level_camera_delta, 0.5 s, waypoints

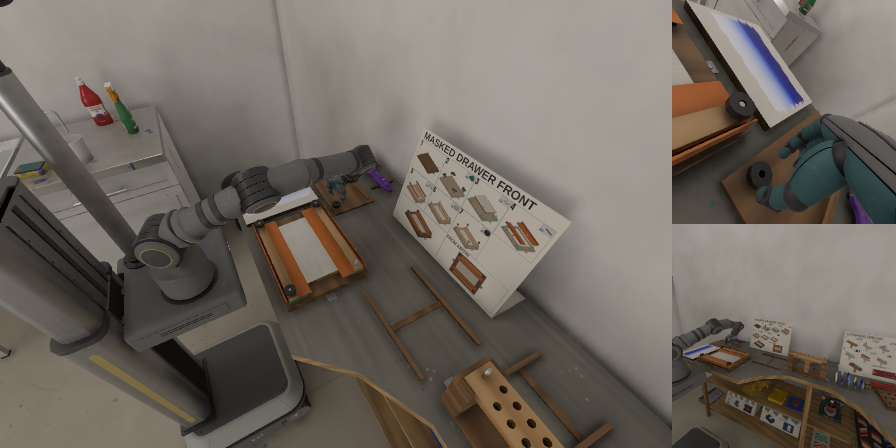R -31 651 778, 0 100 0, -66 0 75, 24, tips 12 14 105, 12 65 105, 5 37 62. Base. Camera 703, -4 71 71, 100 5 0

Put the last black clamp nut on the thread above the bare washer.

R499530500500500500501t500500500i500500500m500500500 B500499500
